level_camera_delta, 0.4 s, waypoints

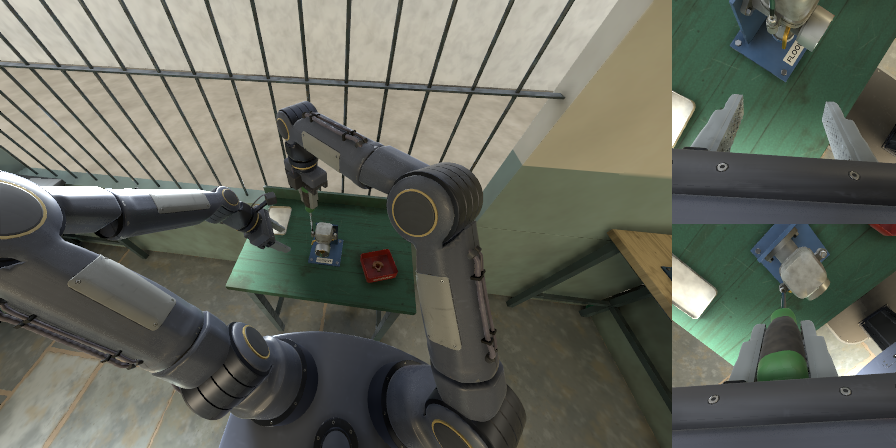R -75 455 438, 0 100 0, 70 0 -71, 29. L -162 570 387, 47 87 17, 35 0 -94, 70. Base. Head 9 52. Camera 1535, 0 79 61, 100 0 0

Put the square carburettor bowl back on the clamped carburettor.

R499499501500388500490 L500500500500500500500 B500500500 E501500
